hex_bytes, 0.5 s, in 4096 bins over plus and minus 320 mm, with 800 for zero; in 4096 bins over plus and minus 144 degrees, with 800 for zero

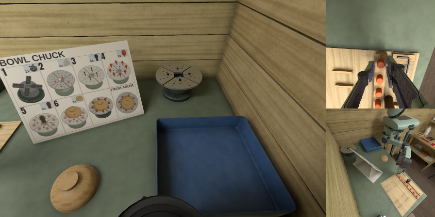R -587 422 145, 0 100 0, 16 0 -99, 27. Base. Head -2 45. Camera 1330, 0 71 71, 100 0 0

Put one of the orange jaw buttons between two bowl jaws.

7FF7FF821800800800EEF800800800800800
